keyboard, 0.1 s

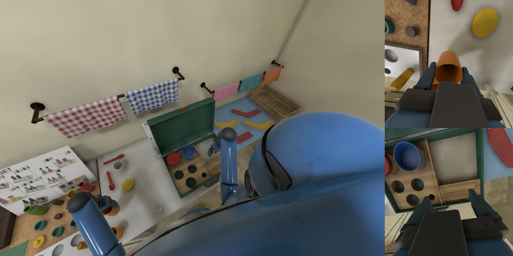R 159 718 381, -8 99 15, 87 0 49, 94. L -434 806 80, 0 100 0, 87 0 49, 62. Base. Head -29 51. Camera 925, 1 79 61, 100 -1 0

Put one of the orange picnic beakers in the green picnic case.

L> d18 r6 w10 x5
